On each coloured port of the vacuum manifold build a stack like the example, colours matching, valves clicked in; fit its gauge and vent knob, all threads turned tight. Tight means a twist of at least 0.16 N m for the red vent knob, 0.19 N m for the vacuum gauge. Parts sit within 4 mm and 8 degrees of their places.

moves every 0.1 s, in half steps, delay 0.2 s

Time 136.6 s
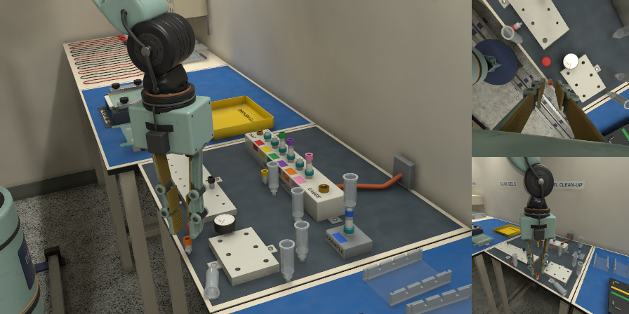C526 R468635458500600500592500461030e397459483

R500526500
R500522500500502498500
R498516500
R498508500500500500500
hold
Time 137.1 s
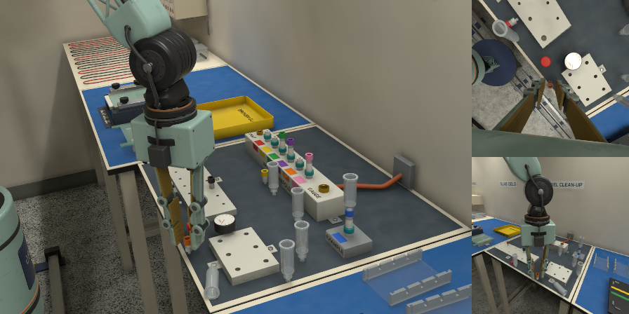C526 R468641458500600500592500460030e401461481

hold
R500500500500500500482
hold
hold
hold
hold
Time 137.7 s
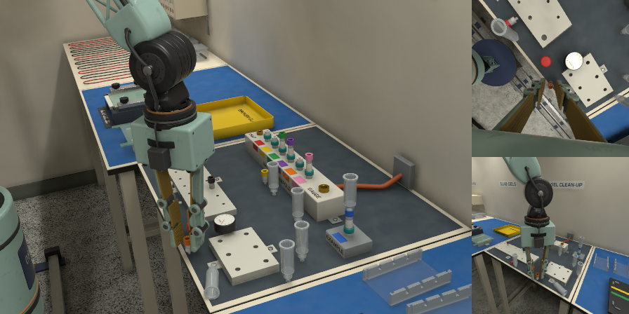C526 R468641458500600500592500461020e402462481

hold
hold
R500500500500500500496
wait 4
R504482502
R509462507500498500500
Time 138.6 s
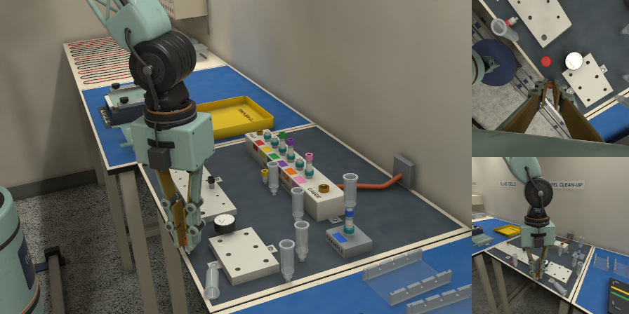C526 R468641458500600500592500461015e402462481

R522444524500492500500
R540438540500486500500
R558432558500478500500
R571436571502472500500
R578446580502466500500
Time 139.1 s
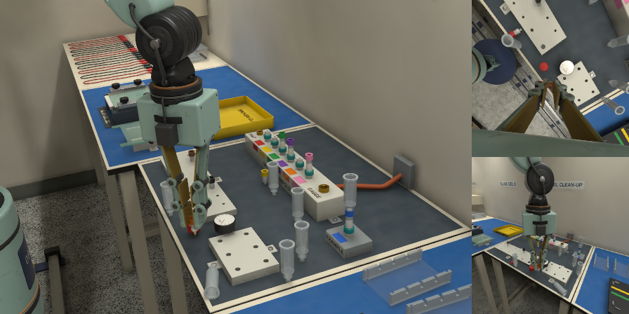C526 R474628464500600499595500468015e396458488

R584458583502462500500
R588472587504460498500
R590486589504460498500
R592496590504460496500
R592498590504462496500
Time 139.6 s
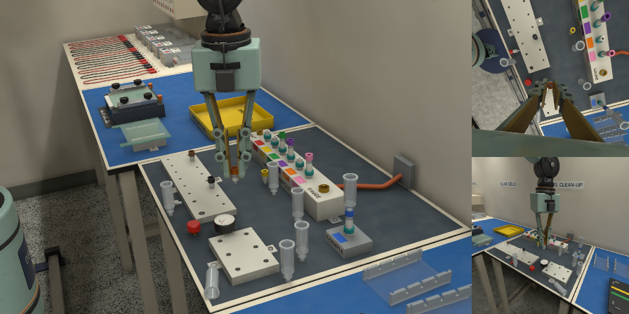C526 R494616484499600499600501498015e402460497

R586498587502466496500
R580502582502472496500
R569504569502480496500
R557508554504486496500
R537516536504492496500
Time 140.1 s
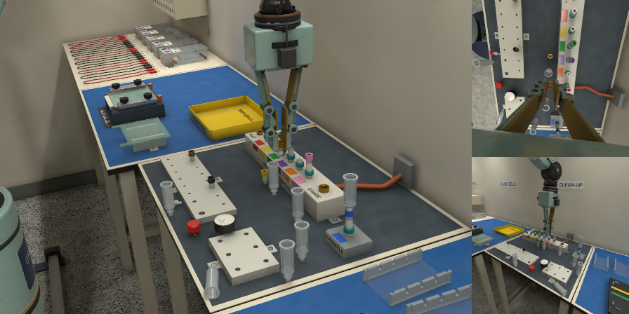C526 R518615507498600499595502530015e418469507

R518520518502496496500
R507516507
hold
R500502500
hold
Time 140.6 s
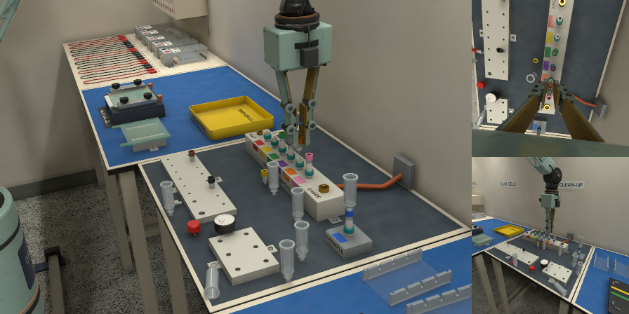C526 R527619516500600500593500537015e425474511

hold
hold
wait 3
R500502500500500502500
R502506500
R502510500500498502500
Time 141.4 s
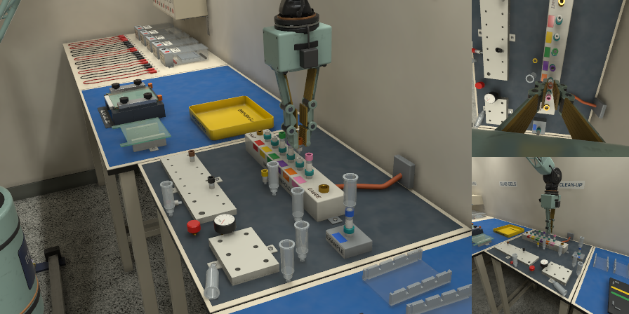C526 R527619516500600500593500537015e425474511

R500510500
R500510500500500500500
R500510500
R500510500
R500508500
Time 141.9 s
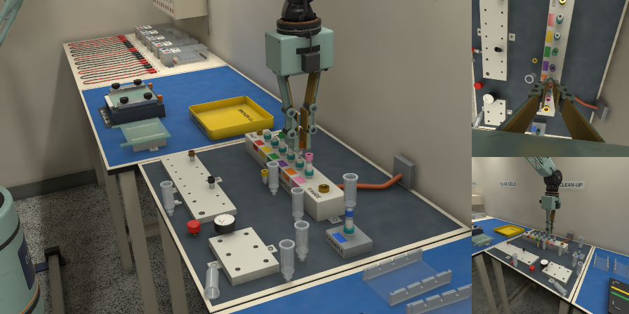C526 R527622516499600500593501538015e427475511

R500508500
R500510500
R500508500
hold
R500500500
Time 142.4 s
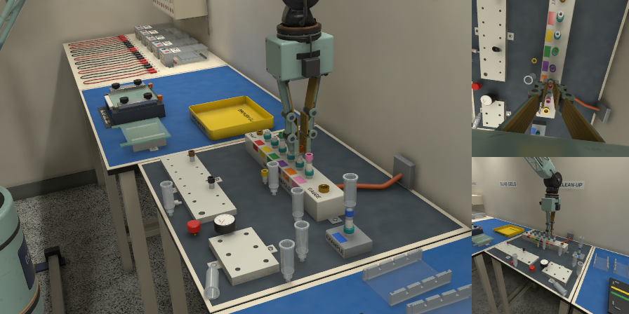C526 R527624516499600500593501538015e428476511

hold
hold
hold
hold
hold
R500500500500500500510
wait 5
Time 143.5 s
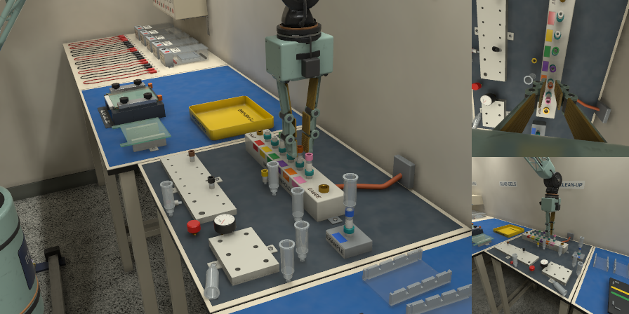C526 R527624516499600500593501538025e428476511

R500494500
R498478500
R487464505500494500505
R465456513500478500500
R444466520500462500500
R429490527500446500500
R429522527500436500500
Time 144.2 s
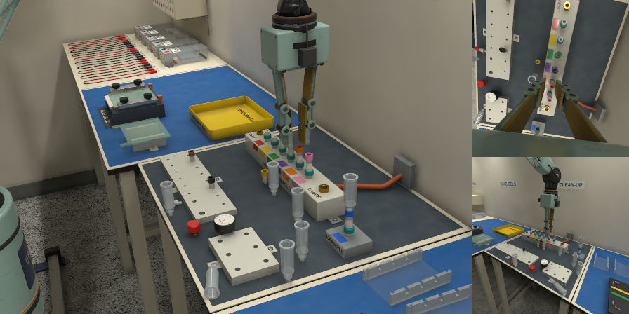C526 R523617517499600500590501544030e423472511

R442546520500436500500
R456560514502442502500
R471564511502454504500
R479554508500470502500
R489542505500486500500
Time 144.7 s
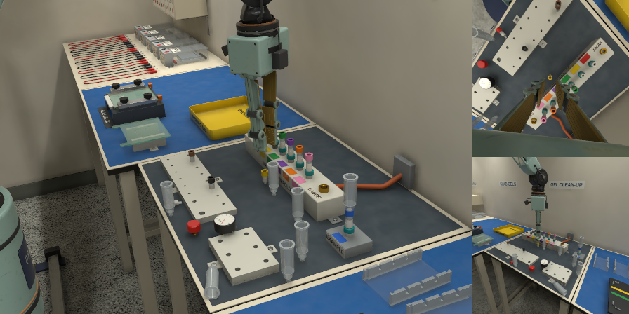C526 R506626523501600500549500587030e415467515

R496526502500494500500
R498512500
hold
R500500500
hold
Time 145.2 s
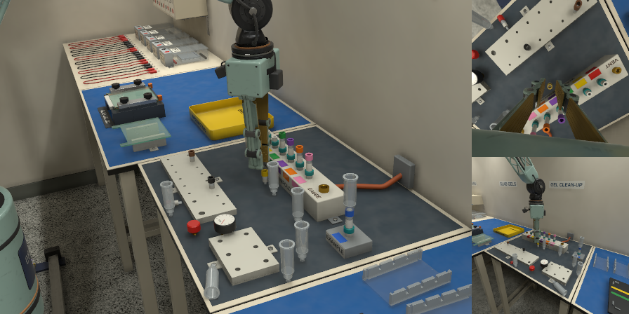C526 R504634524500600500539500592030e418469516

hold
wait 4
R500510500
R502522498502500502500
R502528498
R500526500
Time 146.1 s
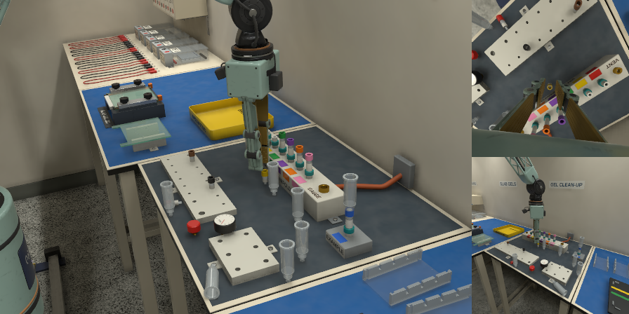C526 R504636524500600500539500592030e419470515

R500520502
R502516500
hold
R498502500
R498500500500500500482
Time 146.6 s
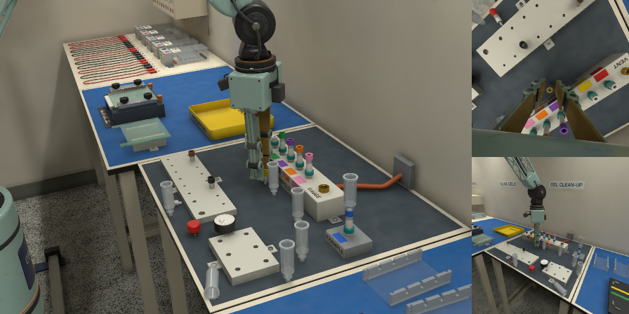C526 R504641524499600501539500592030e423472516

hold
hold
hold
hold
hold
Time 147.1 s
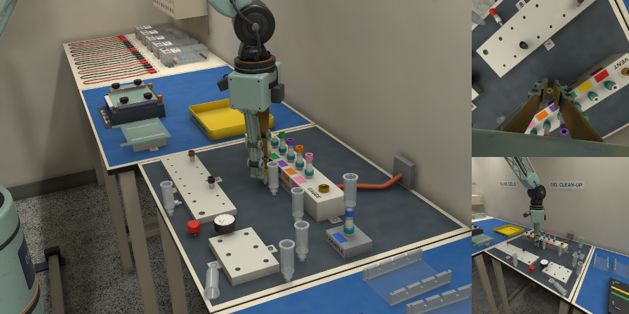C526 R504641524499600501539500592015e423472516

R500500500500500500496
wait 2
R500484500
R502464504500504500500
R503438512500518500500
R510424523500534500500
R512414537500552502500
R517420552500564502500
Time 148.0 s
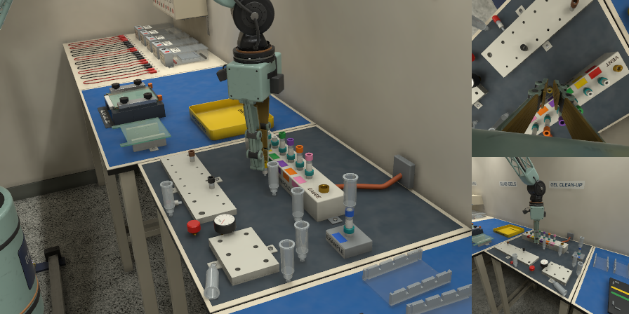C526 R505631526500600501548499588015e416468516

R521442566500566502500
R527468575502560500500
R527490575502548500500
R522500564502536500500
R514514542502520498500
